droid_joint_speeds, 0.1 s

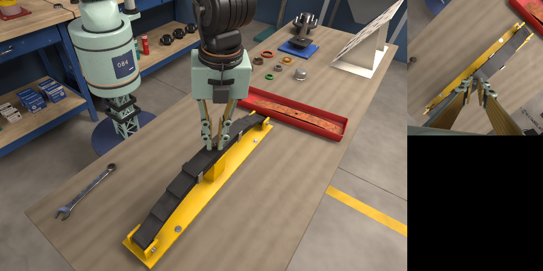R joints 18 48 78 0 54 32, 905 -278 153, 0 0 -100, 76 65 0, 16. Torso joints 147. Camera 1173 -673 645, -43 56 -71, 78 62 2

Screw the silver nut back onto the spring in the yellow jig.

[0.00, 0.00, 0.00, 0.00, 0.00, 1.59, 1.00, 0.000]
